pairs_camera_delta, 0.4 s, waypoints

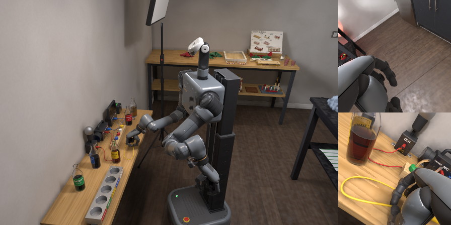R -253 234 1742, 1 92 39, -100 -3 9, 0, tips 18 36 108, 24 50 109, 6 44 66, -13 42 58. L 156 346 1094, -25 89 38, -95 -31 10, 10, tips 17 -28 108, 26 -65 109, 6 -44 75, -13 -41 67. Base. Camera 1084, 1 -87 -49

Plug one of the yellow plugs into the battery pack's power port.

R: position x=+1 y=-10 z=+2 rotation rx=-0.1 ry=+0.4 rz=-0.2 thumb thumb_x=+0 thumb_y=+4 thumb_z=-2 index index_x=+0 index_y=-3 index_z=-2 middle middle_x=+0 middle_y=+0 middle_z=+1 ring ring_x=+0 ring_y=-1 ring_z=+1 | L: position x=+0 y=+0 z=+0 grip=+1 thumb thumb_x=+0 thumb_y=+0 thumb_z=+0 index index_x=+0 index_y=+0 index_z=+0 middle middle_x=+0 middle_y=+0 middle_z=+0 ring ring_x=+0 ring_y=+0 ring_z=+0 | base forward=+0 left=+0 turn_left=+0.0
